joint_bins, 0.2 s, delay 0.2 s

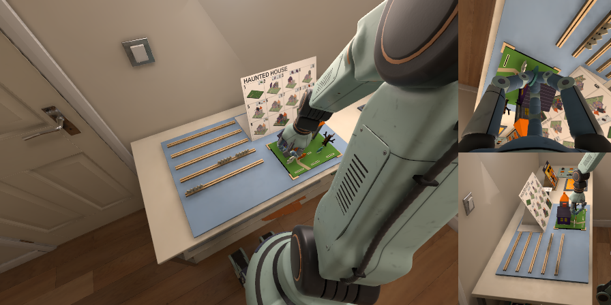R joints 35 6 134 13 27 -45, 289 -202 158, 12 -6 -99, 99 -1 12, 1, tips 0 -10 146, 6 5 145, -6 4 146. Torso joints 271. Base. Camera 37 178 709, 51 -26 -82, -45 -89 0

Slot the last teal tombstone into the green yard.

150 143 112 142 132 94 1 128 128 128 128 128 128 128 128 128 128 128 128 128
